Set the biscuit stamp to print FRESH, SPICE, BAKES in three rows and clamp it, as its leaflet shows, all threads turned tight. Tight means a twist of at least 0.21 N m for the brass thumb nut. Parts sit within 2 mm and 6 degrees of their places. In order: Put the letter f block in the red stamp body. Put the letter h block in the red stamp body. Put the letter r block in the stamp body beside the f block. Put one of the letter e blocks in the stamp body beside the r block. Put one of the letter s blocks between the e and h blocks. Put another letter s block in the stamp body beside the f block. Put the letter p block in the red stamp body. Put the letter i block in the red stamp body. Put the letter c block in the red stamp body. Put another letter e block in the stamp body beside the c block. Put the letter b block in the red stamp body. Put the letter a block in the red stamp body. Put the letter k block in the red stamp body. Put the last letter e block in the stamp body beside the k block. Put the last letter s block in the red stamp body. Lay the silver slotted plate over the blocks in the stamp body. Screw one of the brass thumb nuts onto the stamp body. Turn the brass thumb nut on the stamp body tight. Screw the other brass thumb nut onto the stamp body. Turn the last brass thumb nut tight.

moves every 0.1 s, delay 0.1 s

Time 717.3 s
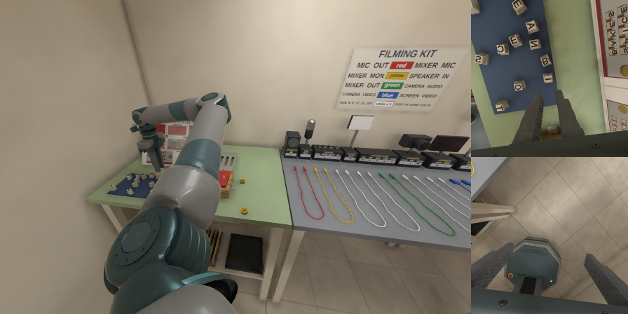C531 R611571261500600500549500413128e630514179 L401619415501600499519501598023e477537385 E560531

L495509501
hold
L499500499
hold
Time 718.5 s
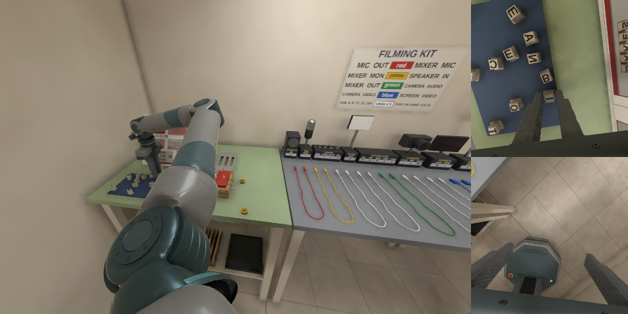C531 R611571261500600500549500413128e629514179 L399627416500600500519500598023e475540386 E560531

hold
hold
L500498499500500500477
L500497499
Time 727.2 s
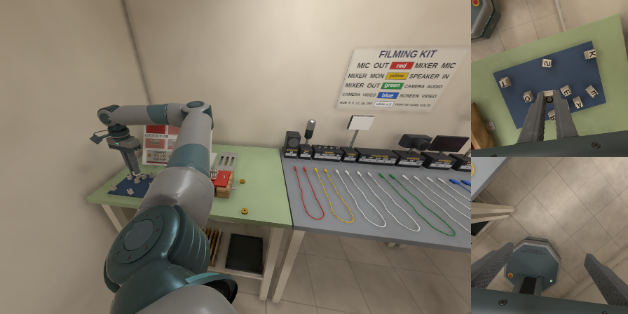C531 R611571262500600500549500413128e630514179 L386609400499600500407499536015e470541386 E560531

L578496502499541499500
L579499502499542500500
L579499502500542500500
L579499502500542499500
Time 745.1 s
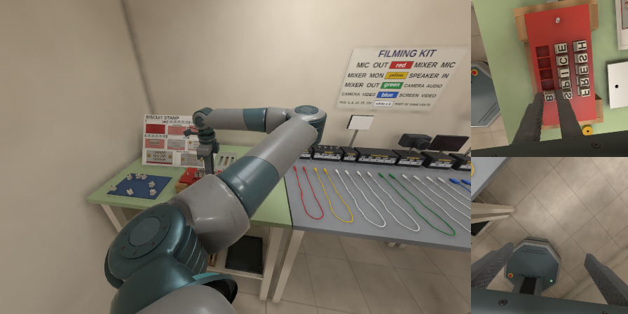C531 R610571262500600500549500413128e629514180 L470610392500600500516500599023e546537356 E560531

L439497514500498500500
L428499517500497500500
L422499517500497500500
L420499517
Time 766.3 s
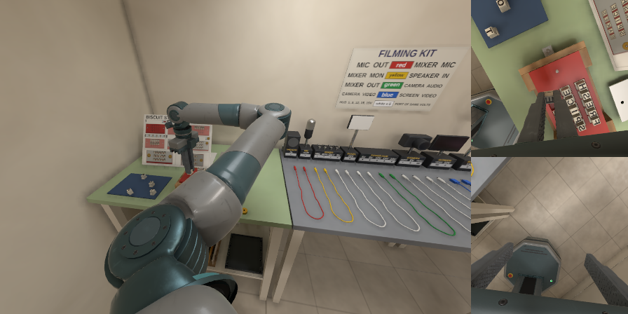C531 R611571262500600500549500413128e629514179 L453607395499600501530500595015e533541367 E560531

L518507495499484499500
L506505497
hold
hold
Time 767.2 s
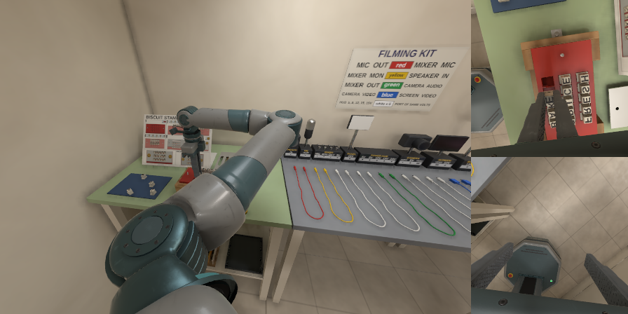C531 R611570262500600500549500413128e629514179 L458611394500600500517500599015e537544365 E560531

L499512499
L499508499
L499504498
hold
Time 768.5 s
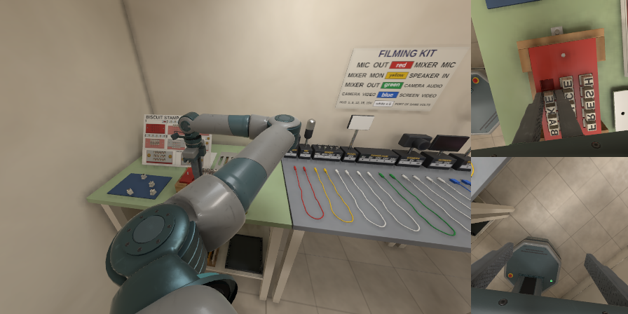C531 R611571262500600500549500413128e629514179 L458615394500600500517501599023e537547365 E560531

L487480497500494500500
L470485496500488500500
L452492494500481500500
L434497493500474500500
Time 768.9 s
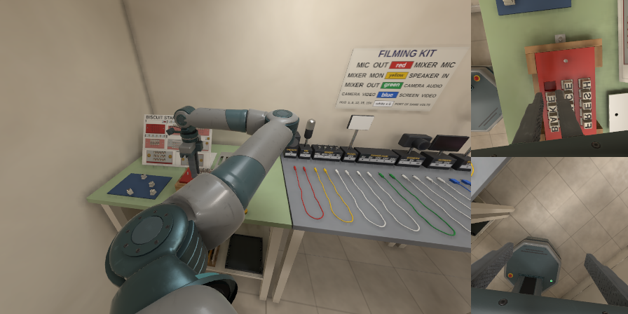C531 R611571262500600500549500413128e629514179 L454610394500600500510500599023e534544367 E560531

L423499492500469500500
L418500490500467500500
L416499490501466500500
L416499490501466501500
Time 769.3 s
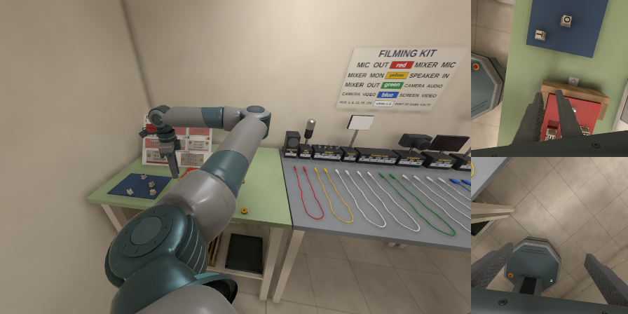C531 R611570262500600500549500413128e629514179 L430609392500600499477501597023e513543379 E560531

L416500490501466501500
L417507490500466501500
L419515490500467501500
L429525491500471501500
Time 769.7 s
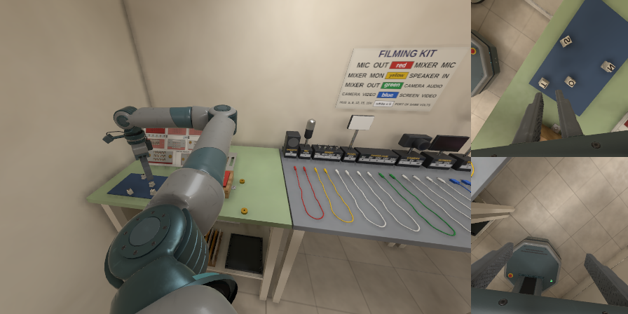C531 R611571262500600500549500413128e629514179 L398611389500600499436501577023e478546387 E560531

L442531493501477501500
L462528495501485501500
L479521497501492501500
L493511499
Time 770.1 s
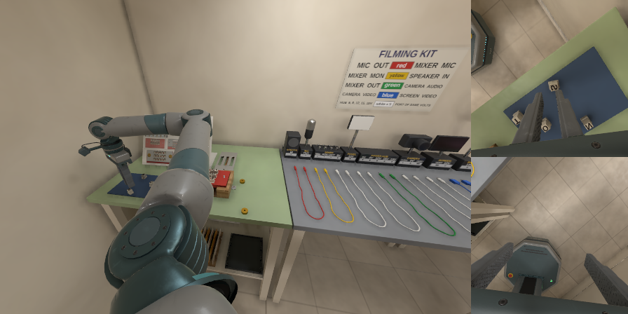C531 R611570262500600500549500413128e630514179 L380620387501600499419501559023e464549387 E560531

hold
hold
hold
hold
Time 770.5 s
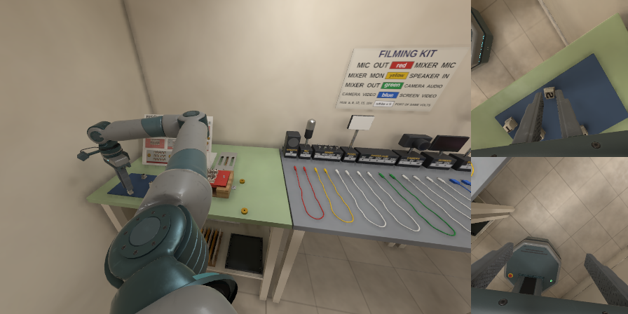C531 R611571262500600500549500413128e629514179 L378623387500600500418500557023e462550387 E560531

L499505499
L499510499500501500500
L499513499
L499512499e500505500
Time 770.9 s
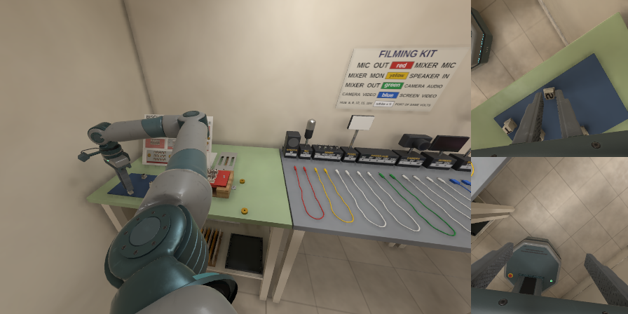C531 R611571262500600500549500413128e629514179 L378625387500600500418500557023e462550387 E560531

L500508499e499504500
Le501504501
hold
hold
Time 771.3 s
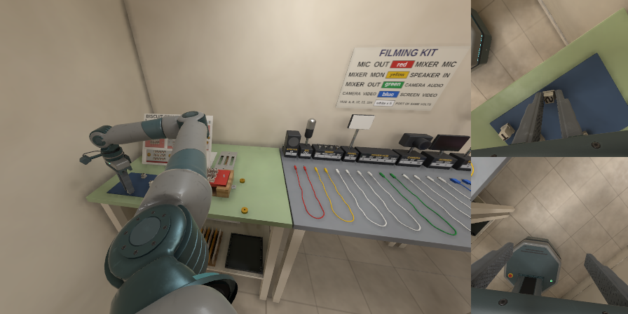C531 R611570262500600500549500413128e630513179 L378628387500600500418500558023e462551387 E560531

hold
hold
L500498499500500500477
hold
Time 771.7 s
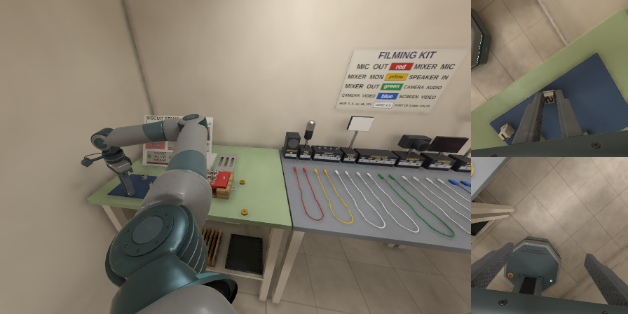C531 R611572261500600500549500413128e630515179 L378629387500600500418500558023e462553387 E560531

L499497499
L499496498
L499491498
L500484498
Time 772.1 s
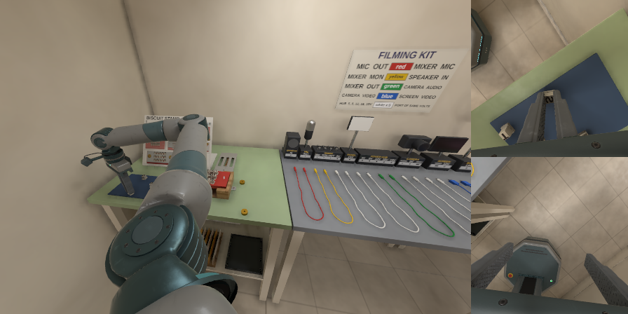C531 R611572262500600500549500413128e630515179 L378629387500600500418500558015e462553387 E560531

L502470499500501500500
L506458500500503500500
L519453502500509500500
L535456503500515499500
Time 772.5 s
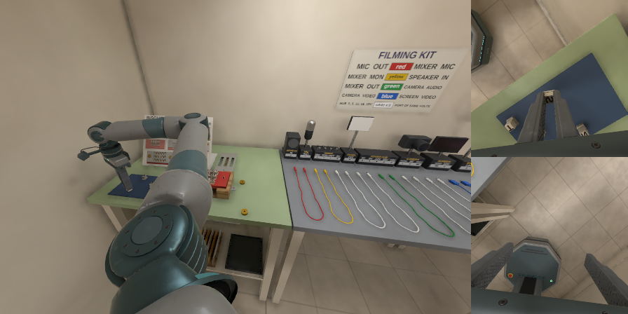C531 R611572262500600500549500413128e630515179 L379618387499600500419500559015e465550387 E560531

L555469505500523499500
L570481507500529499500e569493498
L579492508500534499500e578497494
L582497508500536499500
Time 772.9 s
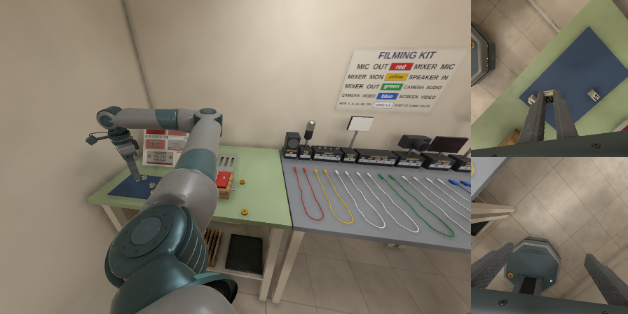C531 R611572262500600500549500413128e630515179 L395609389499600500435499576015e479547387 E560531

L583499508499536499500
L583500508499536499500
L582499508499535499500
L580500507500534499500
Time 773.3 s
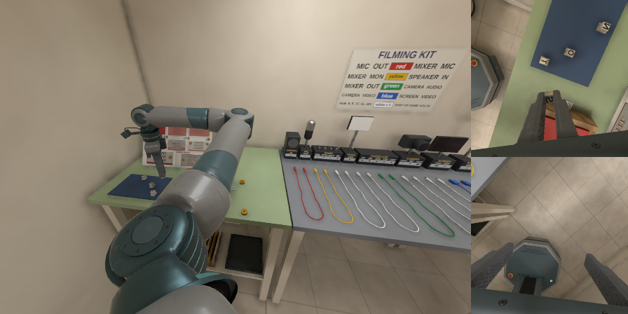C531 R611572262500600500549500413128e630514179 L423608392499600500472500596015e506546381 E560531

L570501506500530499500
L557504505500525499500
L536506503500516500500
L519507501500509500500
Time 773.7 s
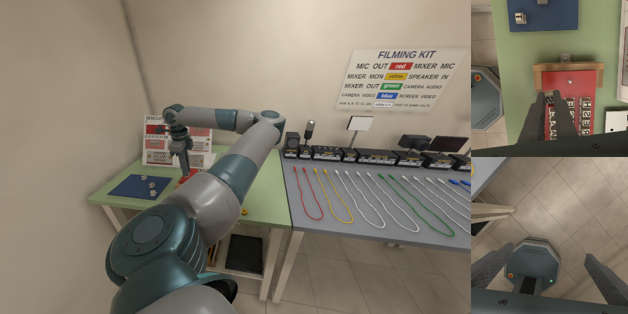C531 R611572262500600500549500413128e629514179 L449609394500600500511500599015e531546370 E560531

L507505500
L502502499500501499500
hold
hold
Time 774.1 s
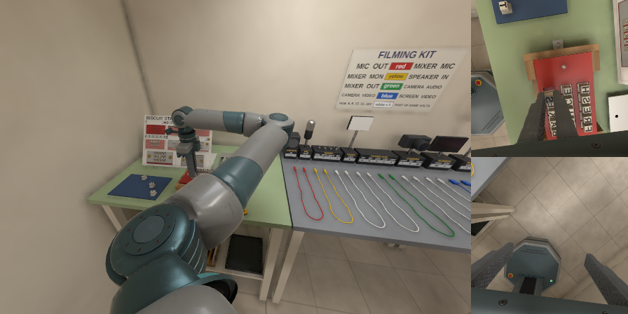C531 R611572262500600500549500413128e629514179 L452611395500600500516500599015e532547369 E560531

L499505499
L499511499
L499515499
L500514499
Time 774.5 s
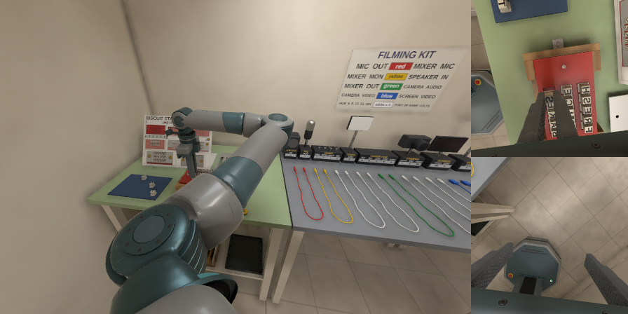C531 R611572262500600500549500413128e629514179 L452613395500600500516500599015e532549369 E560531

L500511498
L500508499
hold
hold
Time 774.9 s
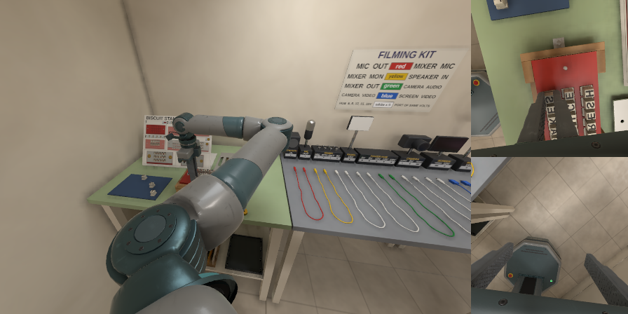C531 R611572262500600500549500413128e629514179 L452617395500600500516500599015e532551369 E560531

hold
hold
L499498498500500500510
L499497498500500500508
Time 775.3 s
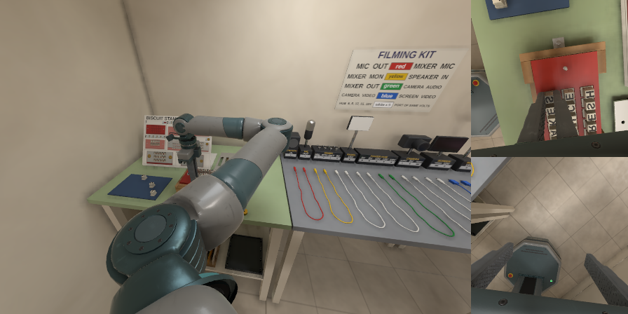C531 R611572262500600500549500413128e629514179 L453618395500600500516500599018e532551369 E560531

L499491499
L501485499
L506480500501496500500
L515480502501491500500
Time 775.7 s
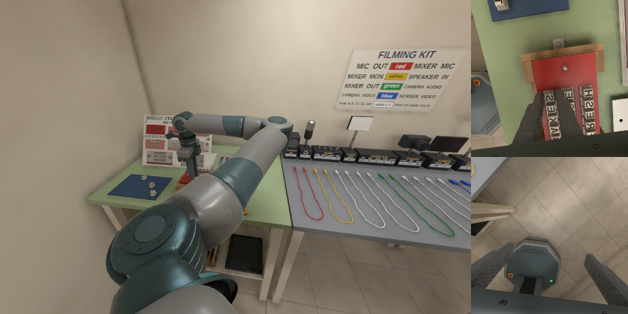C531 R611572262500600500549500413128e629514179 L453614395500600500515500599023e533549369 E560531

L533485509500479500500
L549492517500468500500
L556497526500458500500
L556499532500454500500
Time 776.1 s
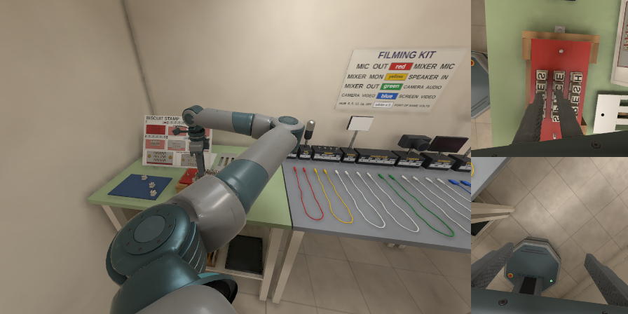C531 R611572262500600500549500413128e629514179 L467611400500600500483500599023e542550362 E560531

L549499539500452500500
L542499545500450499500
L533499553501450499500
L524499560501449499500
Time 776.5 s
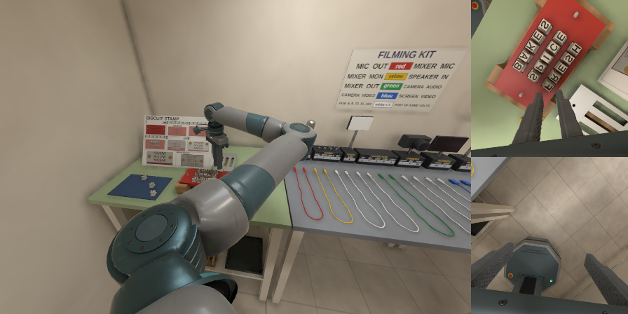C531 R610572262500600500549500413128e629514179 L481611412499600499438500578023e546552359 E560531

L515499564501451499500
L506500563501455499500
L500501557501462499500
L497502541502474499500
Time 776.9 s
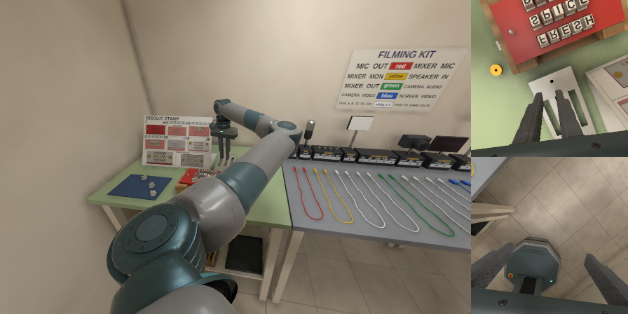C531 R610572262500600500549500413128e629514179 L487611433499600499406500533023e538553365 E560531

L496503524502485499500
hold
hold
L499499500501499500500
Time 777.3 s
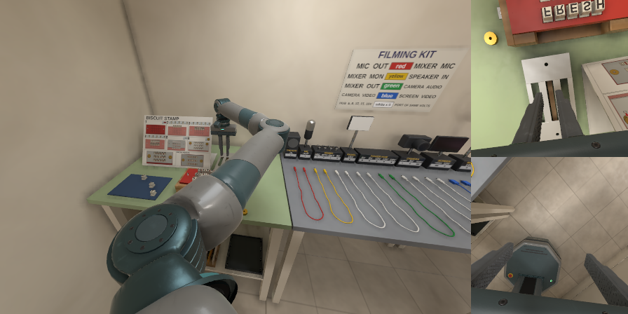C531 R611572261500600500549500413128e629514179 L486612442500600499401500515023e530553370 E560531

hold
hold
hold
L500502498500500500540
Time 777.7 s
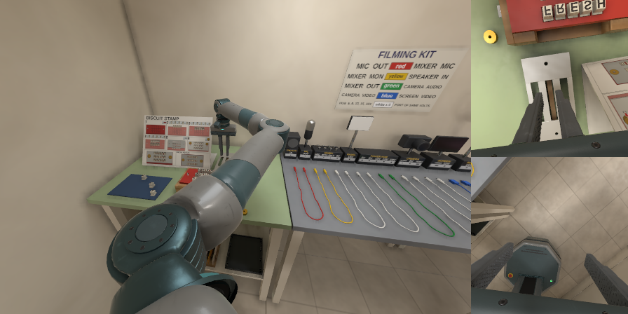C531 R611572261500600500549500413128e629514179 L486613442500600500401500515023e530553370 E560531

L500507498500500500540
L500515498500500500540
L500522499500500500540
L500527499500500500540
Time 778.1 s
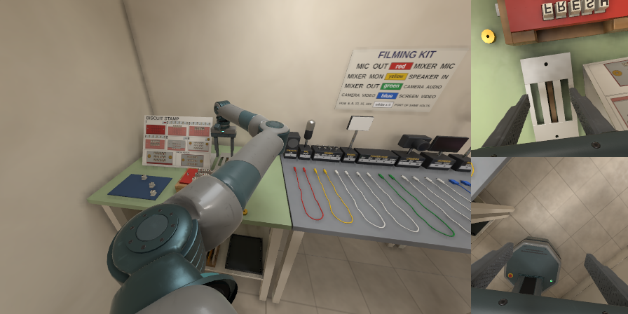C531 R611572261500600500549500413128e629514179 L486617442500600500401500515101e530556371 E560531

L500529499500500500515
L500527498
L499523498
L500516499
